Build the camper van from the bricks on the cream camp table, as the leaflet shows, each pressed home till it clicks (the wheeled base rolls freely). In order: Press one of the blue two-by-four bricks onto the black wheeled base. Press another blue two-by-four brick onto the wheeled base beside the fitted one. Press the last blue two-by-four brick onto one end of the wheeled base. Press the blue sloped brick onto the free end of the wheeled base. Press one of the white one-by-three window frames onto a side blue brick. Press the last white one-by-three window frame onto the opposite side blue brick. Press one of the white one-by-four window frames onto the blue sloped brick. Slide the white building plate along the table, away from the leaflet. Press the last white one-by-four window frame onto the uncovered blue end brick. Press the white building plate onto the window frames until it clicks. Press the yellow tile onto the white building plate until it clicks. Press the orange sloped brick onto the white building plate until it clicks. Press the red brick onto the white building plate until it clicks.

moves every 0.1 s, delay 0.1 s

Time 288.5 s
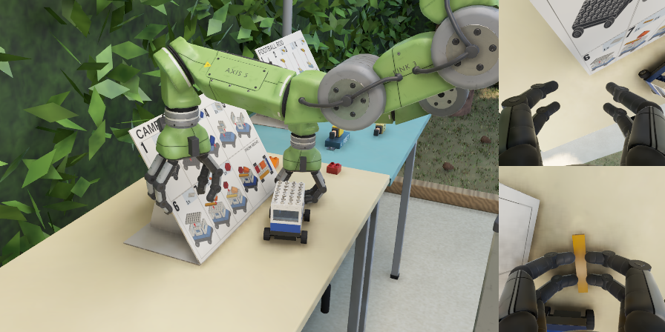C524 R533656554500600500600500496011t518484630i518512629m482513630r482486630e601574522 L472615479499600502584499554071t518543646i518457645m482457645r482543645e541554443

R501492500m500496498
R501491500
R500491500
R500494500
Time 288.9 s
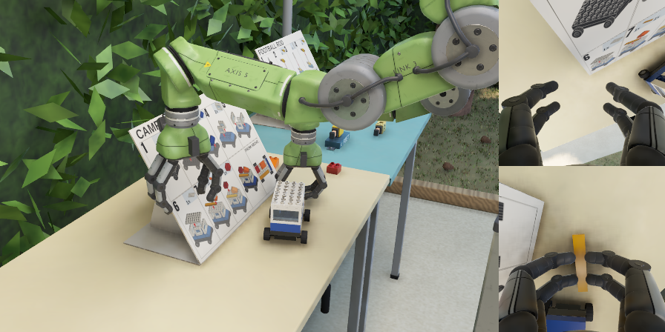C524 R534652554499600500600501496011t518485629i518512629m482513630r482486630e602574522 L472615479499600502584499554071t518543646i518457645m482457645r482543645e541554443

hold
R501499499
hold
R501498500
R501492500
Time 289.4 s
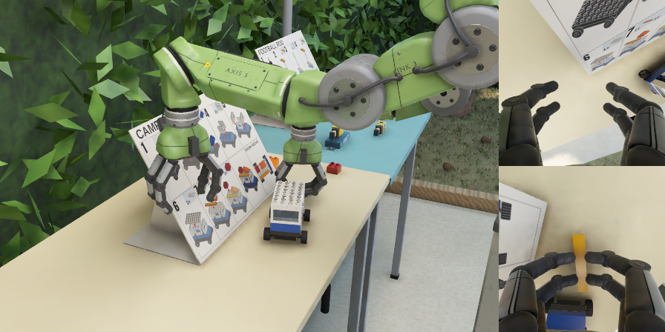C524 R533651554500600500600500496011t518485630i518512629m482513630r482486630e602574522 L472615479499600502584499554071t518543646i518457645m482457645r482543645e541554443

R501482500
R502469498500502500500
R501457495500504500500
R500453485500504499500
